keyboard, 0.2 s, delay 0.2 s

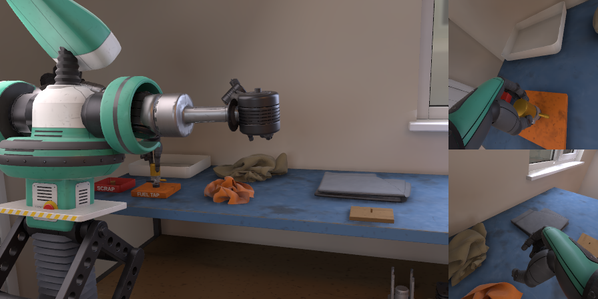R 114 219 1431, -8 82 57, 99 0 14, 26, tips 15 18 124, 15 75 125, 6 43 74, -10 40 66, -21 39 60. L -263 331 1524, 2 100 -2, 36 -3 -93, 27, tips 14 -27 124, 24 -67 125, 6 -71 124, -10 -43 56, -22 -41 51. Base. Camera 429, -1 18 98, 100 4 0

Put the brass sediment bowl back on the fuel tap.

R> x1 L> r1 w1 e24 x15 middle 0 -2 2
